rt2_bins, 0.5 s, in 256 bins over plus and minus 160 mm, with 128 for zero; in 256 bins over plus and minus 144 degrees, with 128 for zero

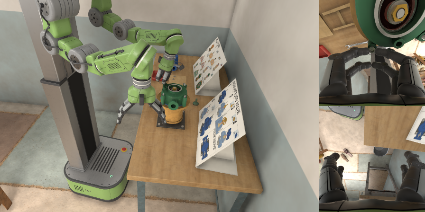R 446 -360 307, 0 -1 -100, 96 28 0, 126, tips 18 -82 142, 18 82 142, -18 82 142, -18 -82 142. L 433 61 219, -18 2 -98, -14 -99 0, 10, tips 18 13 131, 18 -13 131, -18 -8 130, -18 8 130. Base. Camera 619 -923 836, -15 77 -62, 97 23 5

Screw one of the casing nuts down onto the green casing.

0 128 128 128 128 128 128 0 128 128 128 128 128 128 128 128 128 128 128 128 135 115 128 128 128 183 221 128 129 128 128 126 128 128 123 128 128 134 128 128 128 128
